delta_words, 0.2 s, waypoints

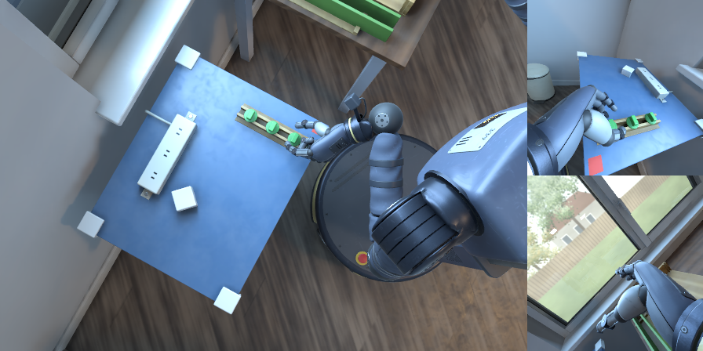R 259 882 568, -98 10 -18, -19 -13 97, 96, tips 15 -12 123, 21 106 124, 4 106 125, -13 107 122, -28 104 102. L 83 1144 214, -68 64 37, 48 0 88, 21, tips 15 -22 124, 15 -73 125, 6 -43 74, -10 -40 66, -21 -39 59. Base. Camera 1210, 1 99 10, 100 -1 0

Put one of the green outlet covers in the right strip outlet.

R down 1 tipaway 0 L right 6 down 3 near 5 tipaway 0 open 1t500500500i500500500m500500500l500499499 B500500500
